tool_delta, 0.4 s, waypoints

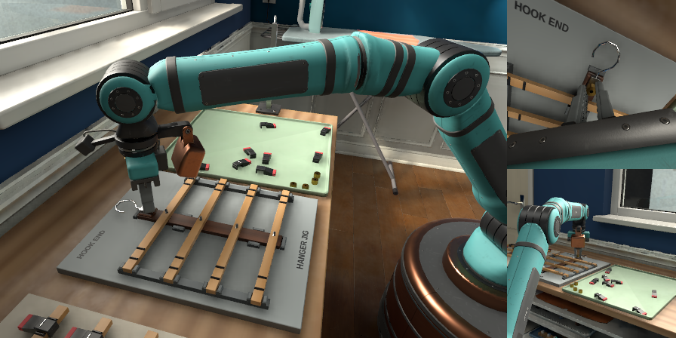R -188 417 505, 0 100 0, -38 0 92, 14. Base. Camera 467, 2 55 84, 100 -4 0

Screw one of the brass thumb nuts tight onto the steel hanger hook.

R500500500500500501515 B500500500
